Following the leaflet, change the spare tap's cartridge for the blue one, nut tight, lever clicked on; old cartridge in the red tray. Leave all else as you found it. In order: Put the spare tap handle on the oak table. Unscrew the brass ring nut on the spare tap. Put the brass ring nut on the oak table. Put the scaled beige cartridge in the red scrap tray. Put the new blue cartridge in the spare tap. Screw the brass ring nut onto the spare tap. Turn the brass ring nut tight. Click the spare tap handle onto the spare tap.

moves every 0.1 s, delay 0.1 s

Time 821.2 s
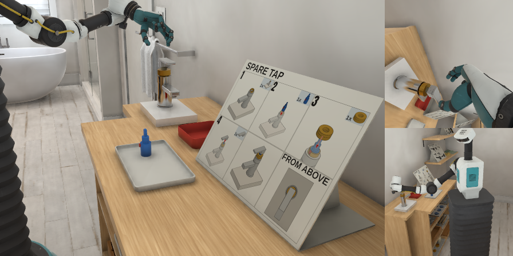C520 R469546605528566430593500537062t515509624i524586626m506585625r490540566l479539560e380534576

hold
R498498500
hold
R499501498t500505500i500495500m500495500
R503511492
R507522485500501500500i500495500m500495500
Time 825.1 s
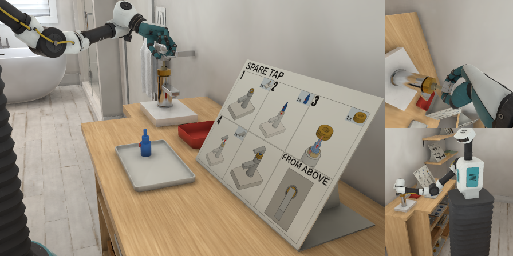C520 R475556593527565430593500536026t515526624i524567626m506567625r490542556l478542551e382541567

R498486500
R498490500
hold
R499496500
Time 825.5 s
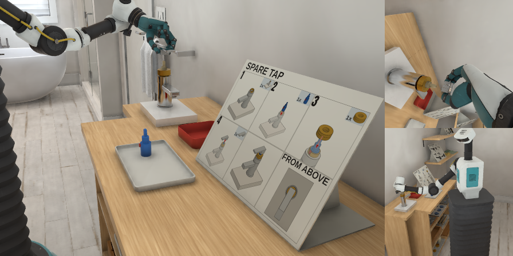C520 R475551593527565430593500536026t515526624i524567626m506567625r490542556l478542551e383540568

hold
hold
hold
R493494490
R488491479
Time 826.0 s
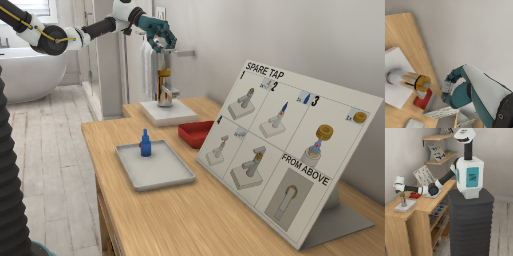C520 R475551593527565430593500536026t515526624i524567626m506567625r490542556l478542551e383539568

R482498465502500501500
R479508457504500501500
R477517454505500502500
R478520455505500502500
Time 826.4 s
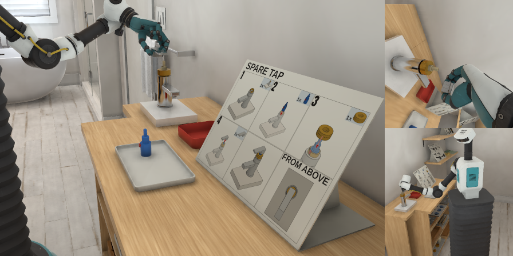C520 R468552579527568432593499537026t515526624i524567626m506567625r490542556l478542551e379549558

R478522455505500503500
R478522455505500502500
R478522455505501502500
R478523455505501502500
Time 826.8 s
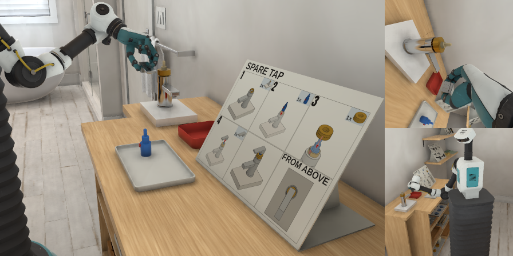C520 R461561563525574437593500537026t515526624i524567626m506567625r490542556l478542551e374560539

R478523455505500503500
R479524457505500503500
R481531463504500502500
R485539471503500501500
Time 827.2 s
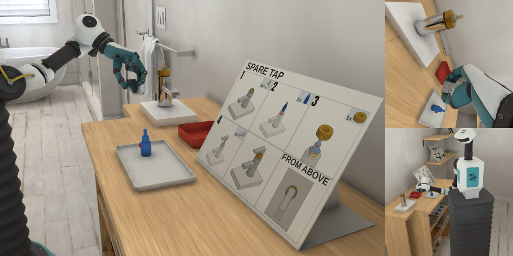C520 R452573543522579444593500537026t515526624i524567626m506567625r490542556l478542551e369564511

R490547482502500501500
R496549492
R498551499
R499547501
